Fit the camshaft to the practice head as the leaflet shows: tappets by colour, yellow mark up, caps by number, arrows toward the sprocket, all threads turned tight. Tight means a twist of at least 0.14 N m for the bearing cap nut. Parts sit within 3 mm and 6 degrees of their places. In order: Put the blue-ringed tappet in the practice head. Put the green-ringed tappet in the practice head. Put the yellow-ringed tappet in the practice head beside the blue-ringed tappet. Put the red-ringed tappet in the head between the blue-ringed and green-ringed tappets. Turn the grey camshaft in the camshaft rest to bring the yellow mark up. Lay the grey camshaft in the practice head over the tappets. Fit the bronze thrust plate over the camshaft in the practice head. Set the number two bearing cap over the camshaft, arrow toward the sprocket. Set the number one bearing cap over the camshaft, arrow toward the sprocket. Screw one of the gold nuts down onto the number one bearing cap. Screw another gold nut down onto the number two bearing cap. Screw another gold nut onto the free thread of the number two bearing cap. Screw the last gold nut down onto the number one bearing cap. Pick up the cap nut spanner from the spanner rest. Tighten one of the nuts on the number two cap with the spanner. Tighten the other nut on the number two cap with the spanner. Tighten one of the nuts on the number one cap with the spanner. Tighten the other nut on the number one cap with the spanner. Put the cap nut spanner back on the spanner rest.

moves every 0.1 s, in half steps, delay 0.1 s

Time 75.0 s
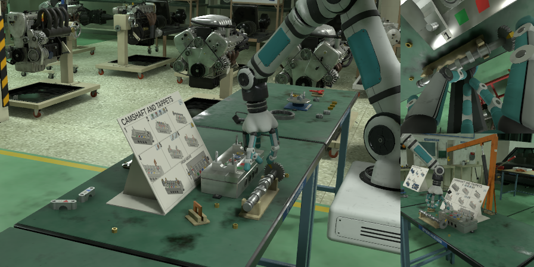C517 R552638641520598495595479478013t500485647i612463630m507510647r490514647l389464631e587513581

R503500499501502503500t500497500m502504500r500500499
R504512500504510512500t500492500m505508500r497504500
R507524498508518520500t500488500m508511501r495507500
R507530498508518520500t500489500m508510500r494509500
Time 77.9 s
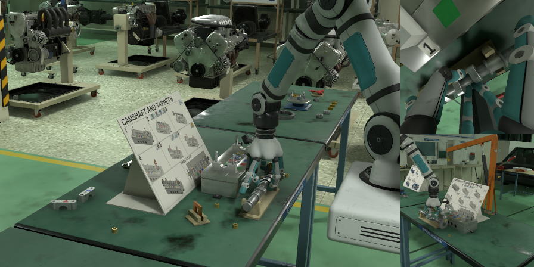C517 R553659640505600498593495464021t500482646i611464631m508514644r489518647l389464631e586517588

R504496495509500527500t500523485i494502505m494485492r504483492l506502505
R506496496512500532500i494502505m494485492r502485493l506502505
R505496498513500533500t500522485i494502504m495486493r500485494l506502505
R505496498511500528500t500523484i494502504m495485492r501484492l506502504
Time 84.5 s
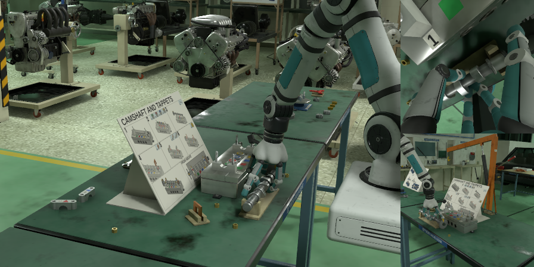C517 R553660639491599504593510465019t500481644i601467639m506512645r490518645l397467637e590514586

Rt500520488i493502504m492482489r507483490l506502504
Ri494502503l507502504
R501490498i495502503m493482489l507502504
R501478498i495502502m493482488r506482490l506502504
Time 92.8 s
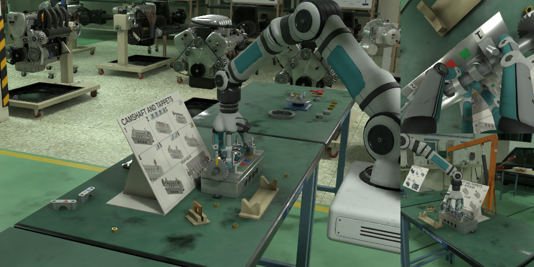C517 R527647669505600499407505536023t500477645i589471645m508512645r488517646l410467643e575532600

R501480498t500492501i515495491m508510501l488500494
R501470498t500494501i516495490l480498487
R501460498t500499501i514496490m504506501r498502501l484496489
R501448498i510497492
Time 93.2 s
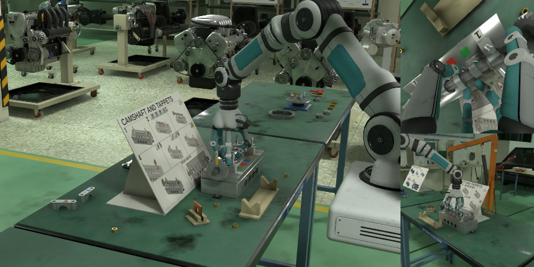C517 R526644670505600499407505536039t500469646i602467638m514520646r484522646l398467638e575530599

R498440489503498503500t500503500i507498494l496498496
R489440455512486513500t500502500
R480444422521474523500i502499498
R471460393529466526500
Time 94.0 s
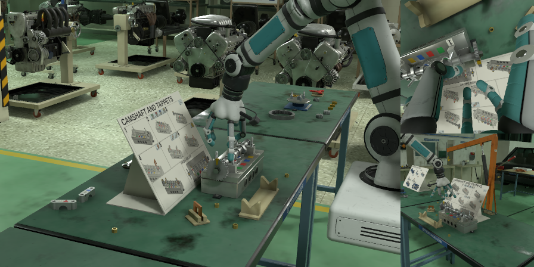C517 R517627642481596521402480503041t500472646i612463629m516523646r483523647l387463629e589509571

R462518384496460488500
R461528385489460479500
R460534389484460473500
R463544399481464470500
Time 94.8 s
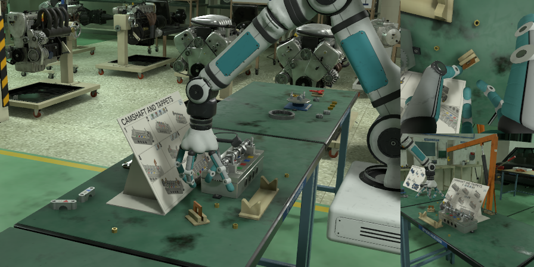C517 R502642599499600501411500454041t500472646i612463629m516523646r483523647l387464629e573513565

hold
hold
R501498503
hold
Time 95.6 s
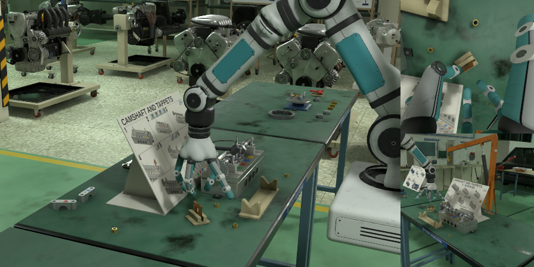C517 R502646598500600500412500453041t500472646i612463629m516523646r483523647l387464629e571515566

hold
hold
R501514503t500503500m499497500r502497500
R503530503500502500500t500504500m498496500r503496500
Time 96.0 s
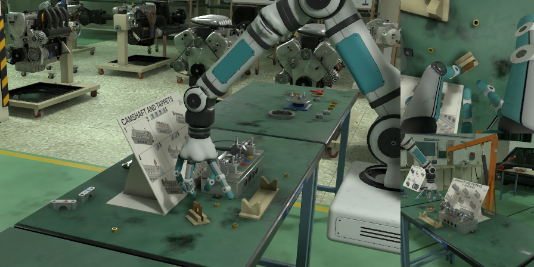C517 R502647598500600500412500453040t500472646i612463629m516523646r483523647l387464629e571515566

R504538501t500504500r503496500
R502536501500502500500t500504500m497496500r503496500
R502532501t500504500m497496500r503497500
R502526501t500503499m498498499r502497499
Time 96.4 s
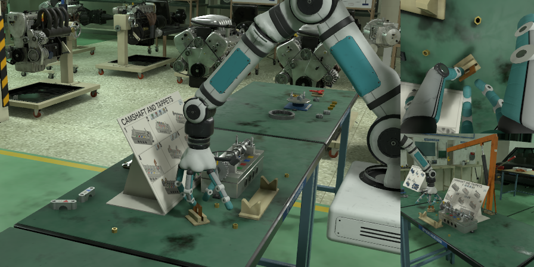C517 R502655599500600500411500454030t500477646i612463629m514519647r487518647l387464629e567518568

R502514501t500510495i496501504m494492495r506492495l503501502
Rt500499500i501500500m499500500r500499500l500499500
Rt500504498i498501502m497496498r503496498l502500502
Rt500508496i497501503m495494496r505493496l506502505
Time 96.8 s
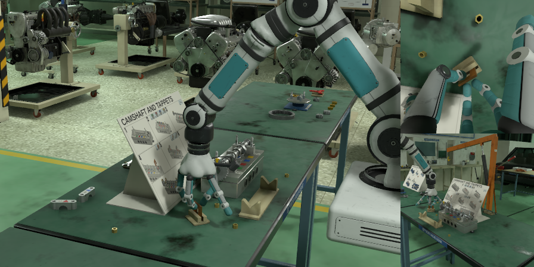C517 R502658599500600500411500454019t500482644i612464630m510514645r490514645l388463630e565520569

Rt500513493i494502505m494491494r507491494l506502505
Rt500494504i504499496m503504503r497505503l497499497
Rm503504505r495507505
Rt500493504i505498495m503505503r497505503l495499496
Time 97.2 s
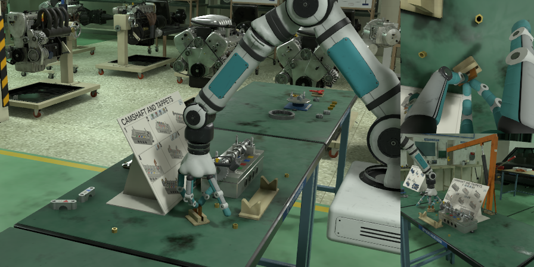C517 R502658599500600500411500454012t500486643i609465633m509511643r492511644l391464632e565520569

Rt500505498i498501502m498498499r503496498l502501502
Rt500500501i501500499m500500501r500500501l499500500
Rt500502502m499499502r501498502
Rt500501502i502499498m499499502r501499502
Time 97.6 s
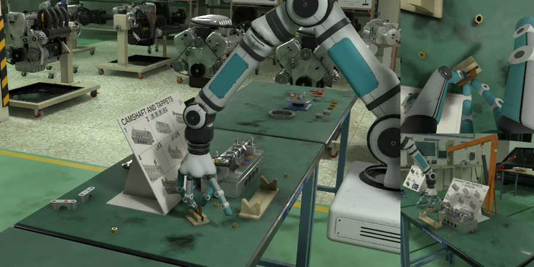C517 R502658599500600500411500454016t500484646i611464631m509513646r491512646l388464630e565520569

Rt500504500m497496500r503496500
Rt500505500m497495500r504495500
Rt500505500m497495500r504495500
Rt500505500m496495500r504495500
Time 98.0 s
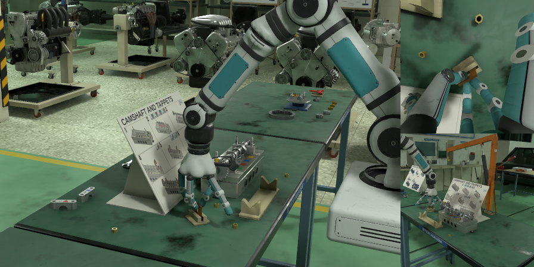C517 R502658599500600500411500454008t500488647i613463629m508510647r493509647l388464630e565520569

Rt500505500m495494501r505494501
Rt500503498m494494500r504496498
Rt500508495i496501504m494493493r506493493l501500501
Rt500512491i494502505m491490489r509489489l505501504
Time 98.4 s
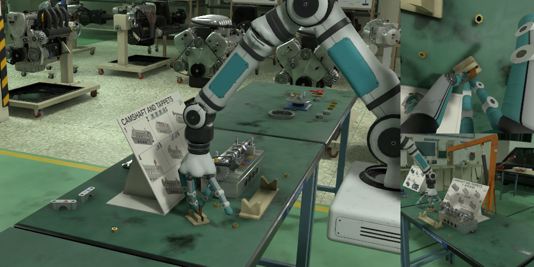C517 R502657599500600500411500454004t500489648i613463629m507507651r494507650l388464630e565520569

R502486501t500514491i494502505m491490489r509489490l507502506
R502458501t500512492i494502505l506502505
R511432504501498503500t500511493i494502505l506502505
R524414511506496507500i494502505l506502505
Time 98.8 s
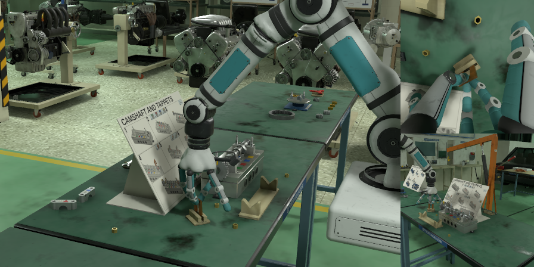C517 R502652599500600500411500454002t500491646i606466635m506507648r494507648l395465636e567518568

R547410524511490510500i494502504m492490492l506502504
R573416540519480518500i494502504l503501502
R594426552525476520500i495502503l502501501
R601432557526476516500i494502503l503501502
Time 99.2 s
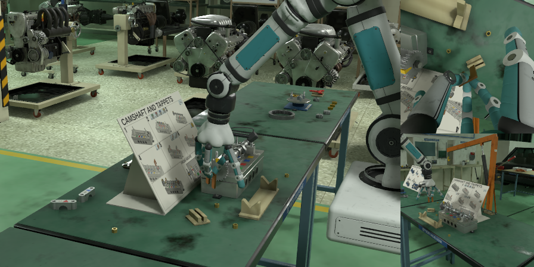C517 R514634605489599510417496445002t500491646i598468641m507507648r495507648l401467640e585507562

R600436558526476512500
R600438558525474507500i495501502l504501502
R604444560522474499500i495501502l502501501
R606452561519476490500
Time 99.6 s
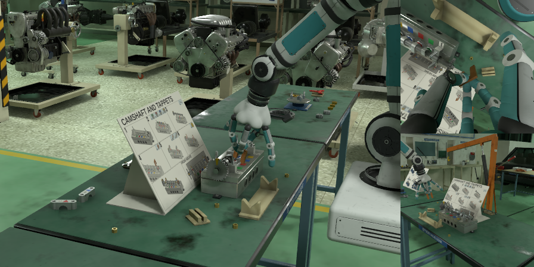C517 R535621618477594524429501430002t500491646i592470644m507507648r495507648l405469643e608501550

R608464566514476484500m492491493r509488491l503501501
R609478568511474481500
R611492569506474479500
R609500568504474478500l503501502
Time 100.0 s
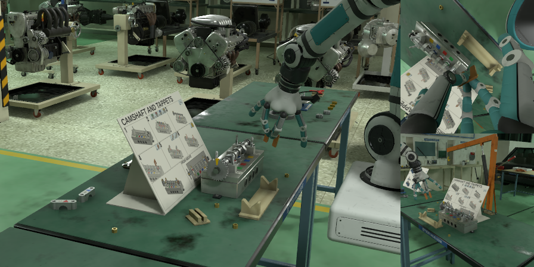C517 R558614632481594529444515418002t500491646i589471645m507507648r495507648l408470644e617501542

R599504562501478479500
R581508551500482483500
R556508534499488487500
R526504516500494494500
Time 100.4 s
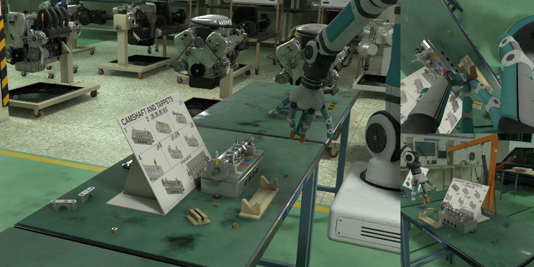C517 R577615643489595527460521411002t500491646i589471645m507507648r495507648l410471645e614501545

hold
hold
hold
hold
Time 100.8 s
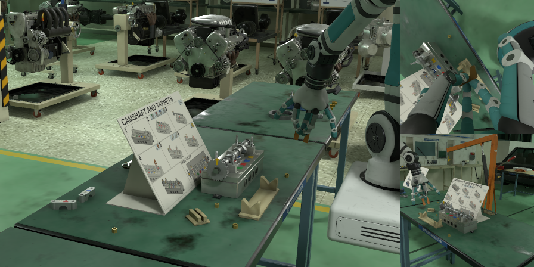C517 R579616645490596528462522410002t500491646i589471645m507507648r495507648l410471645e614501547

Rt501512493m492492494r509488490l499500499
hold
R500500500
Rt501511493l501500500
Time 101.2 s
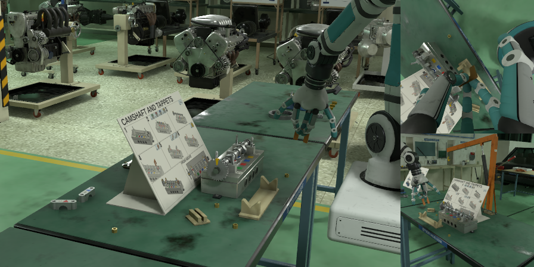C517 R579616645490596528462522410003t500492646i589471645m507508648r495507647l410471645e614501547

hold
hold
B502498500
B509493500
B518486500
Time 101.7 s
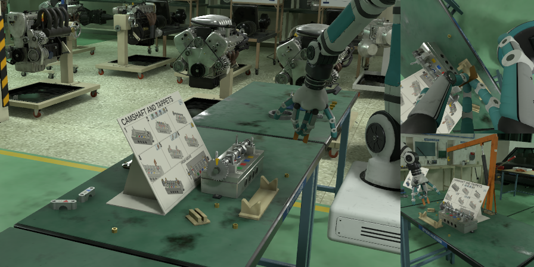C517 R579616645490596528462522410003t500492645i589471645m506508648r495507647l411471645e614501547

B528479499
B537473499
B544468499
B548464499
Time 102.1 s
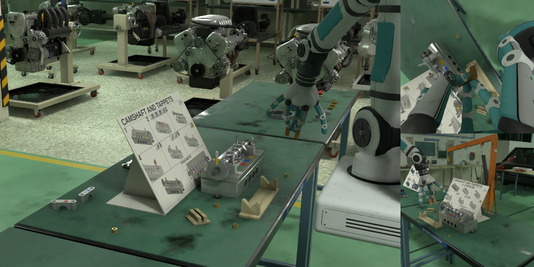C517 R572616656490596528461522410003t500492645i589471645m506508648r495507647l411471645e607501559

B551461499
B552460499
Rt501511493m493492494r510487490 B552461499
B549463500
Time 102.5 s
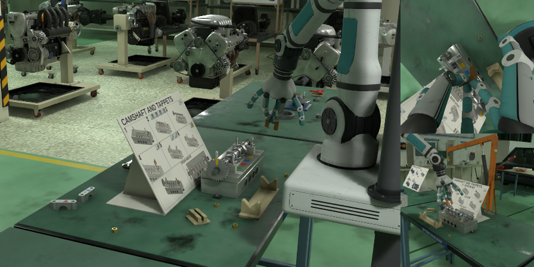C517 R559616680490596528461522410003t500492645i589471645m506508648r495507647l411471645e593501582

B545466500
B539471499
B531477499
B522483500
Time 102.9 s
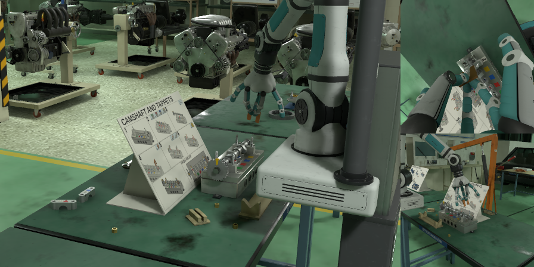C517 R546616702490596527461522410003t500492645i589471645m507508648r495508647l411471645e581501603

B512490500
hold
hold
hold
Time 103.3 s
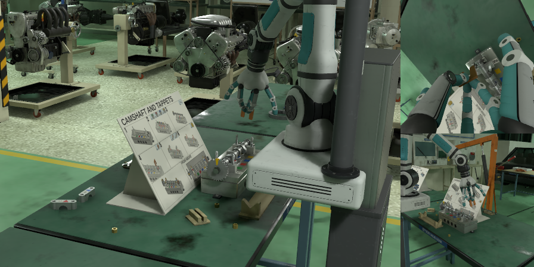C517 R543616709490596527461522410003t500492645i589471645m507508648r495508647l411471645e577501610

hold
hold
hold
R500498500t501511493m493493495
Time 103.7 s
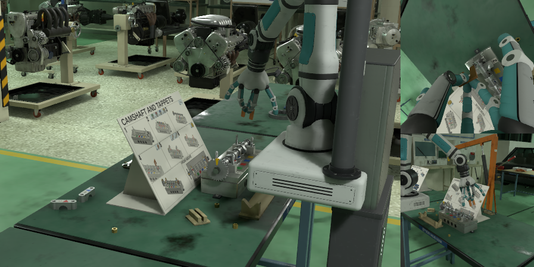C517 R543616708490596528461522411003t500492645i589471645m507508648r495508647l411471645e577501610

Rt501511493
Rt501511493
Rt501511493r510486489
R500508500494500498500t501511493
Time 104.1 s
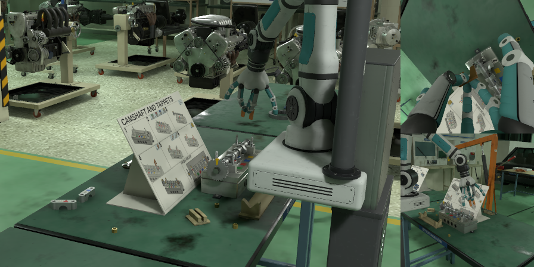C517 R542616708490596528461522411003t500492645i589471645m507508648r495508647l411471645e577501610

R500526500485500494500t501511493
R498544499474500490500t501511493
R498560499464500487500t501511493
R498564499466498487500t501511493r511486489
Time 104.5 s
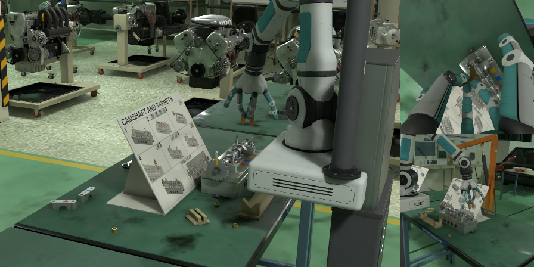C517 R542623707495599514462511408003t500492645i589471645m507508648r495508647l411471645e574501618

R500556500479498494500t502511493
R501536498492500499500t502511493
R501514496498500499500t501511493m491489491r509487490
R501502498
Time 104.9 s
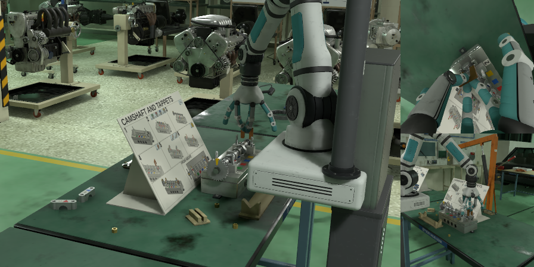C517 R542633707500600500463500407003t500492645i589471645m507508648r495508647l411471645e569505633

Rt501511493r510486490
Rt501512493m491490492
R502500501497500503500t501512493
R503504503491498507500t501512493
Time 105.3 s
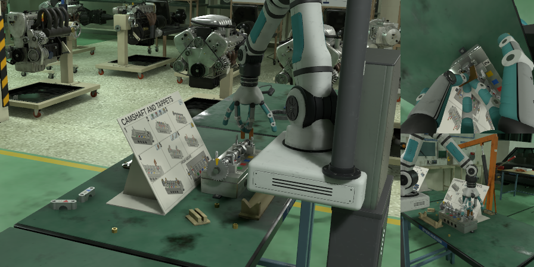C517 R542633707500600500463500407002t500492645i589471645m506508647r495507647l411471645e568505634

R505508504488496508500t501512493
R503512503t501512493
R502512501497500501500t501512493
R502506501t501512493m490490492r509486490
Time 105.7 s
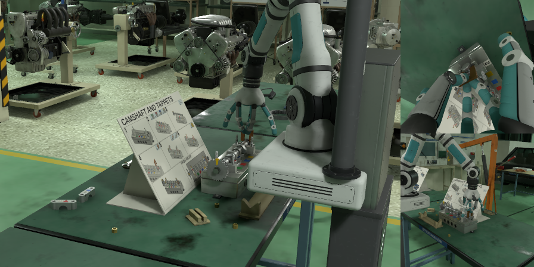C517 R543636708495600494465493407002t500492646i589471645m506508647r495507647l411471645e568506638

R502502501t501512493
R499500497t501512493
R498500495t501512493
R503500497t501512493
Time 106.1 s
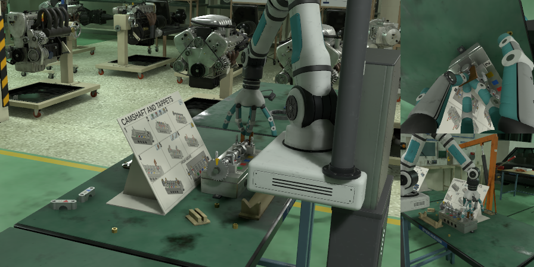C517 R542636707496600494464492407002t500492646i589471645m506508647r494507647l411471645e568507639

R506500500t501512493
R499500502t501512492
Rt501512492r509487490
R500500496t501512492
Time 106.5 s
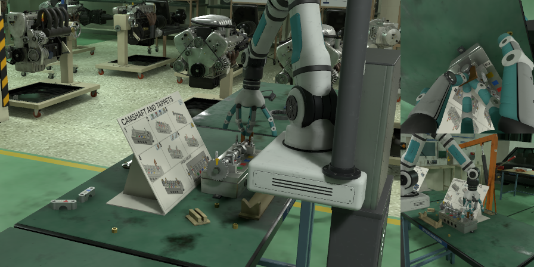C517 R542637708496600494464492407002t500492646i589471645m506508647r494507647l411471645e568507639

R504500495t501512492m490490491
R504500501t501511492
Rt501511493
R498502499
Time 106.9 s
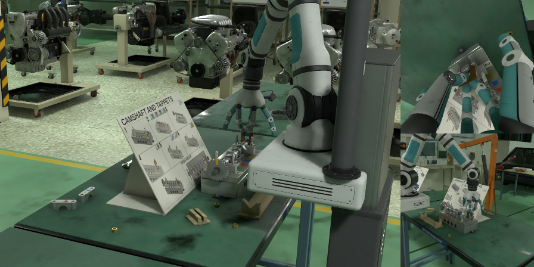C517 R543637708496600494464492407002t500492645i589471645m506508647r494507647l411471645e568507639

R496502494
R500504496
R504506500
hold
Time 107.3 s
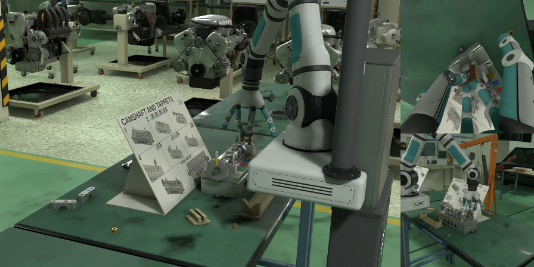C517 R542637707496600494464493407002t500491645i589471645m505507647r494507647l411471645e568507639

hold
hold
R503488497
R503476497
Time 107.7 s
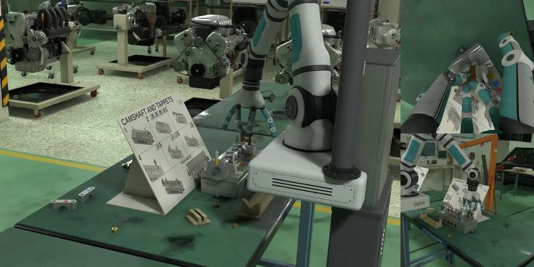C517 R542637707495600494465493407002t500491645i589471645m505507647r494507647l411471645e568507639

R503478499
hold
hold
hold
R500500500498500510500
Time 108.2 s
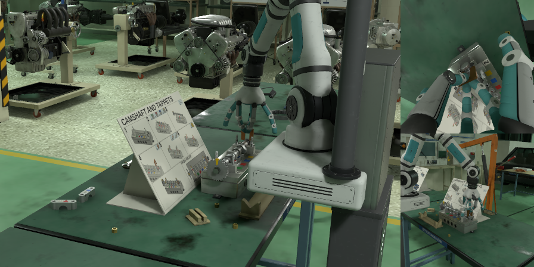C517 R543634707496600494464492407002t500491645i589471645m506508647r494507647l411471645e569506637

R502502501496500516500
R503506499496500511500
R501510498
R498508499
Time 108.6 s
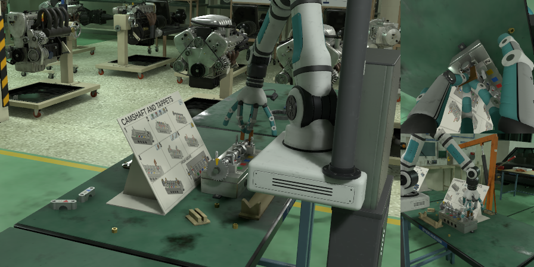C517 R543635707488599492465488407002t500491645i589471645m506508647r494507647l411471645e570506638

R496504500
R501500498
R506500496r508487491
R504500500
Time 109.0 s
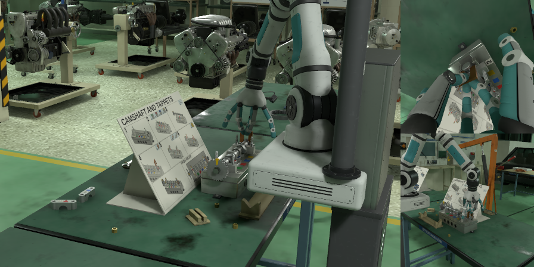C517 R542636707488599491465488407002t500491645i589471645m506507647r494507647l411471645e569507639

R499500504
R498500499
R498500493
R502500494
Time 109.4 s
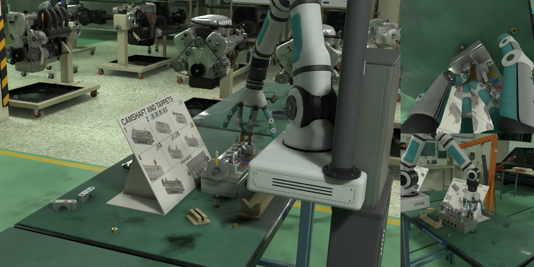C517 R542637708488599491465488407002t500491645i589471645m505508647r494507647l411471645e569507640

R506500502
R501500503
R496502500
R500502496
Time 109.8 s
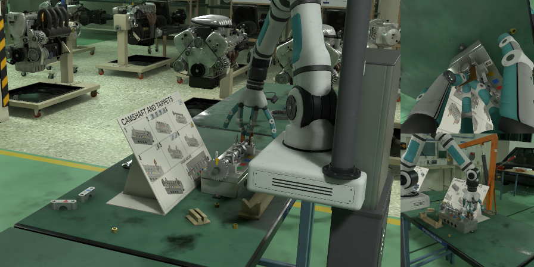C517 R543637708488599491465488407002t500491645i589471645m505508647r493507647l411471645e569507640

R504502495
R503504497
R500508500
hold
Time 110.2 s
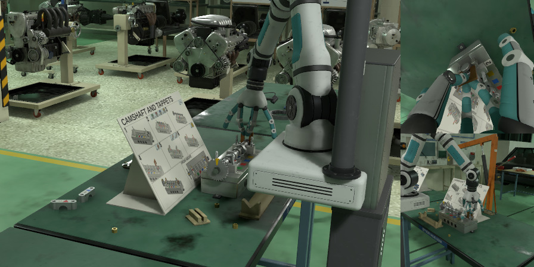C517 R543637707488599492465488407002t500492645i589471645m505508647r493506647l411471645e569507639

hold
R500492500
R500478500
R501480498
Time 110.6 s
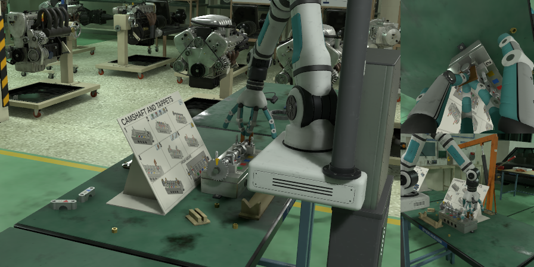C517 R543637707488599491465488407002t500491645i589471645m505508647r493506647l411471645e569507639

R501490498
hold
R500498500
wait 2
Rt499512493m492489492
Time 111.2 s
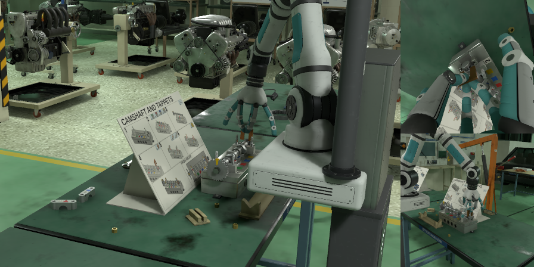C517 R543634707488599491465488407002t500491645i589471645m505508647r493506647l411471645e570506638

R501496498
hold
R501498498
hold
hold
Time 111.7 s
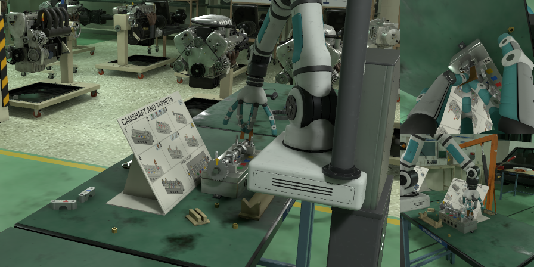C517 R543634707488599491465488407002t500491646i589471645m505508647r493506647l411471645e570506637

R501500496505492498500
R500504496509484493500
R500508496508488495500
R501510498503496497500
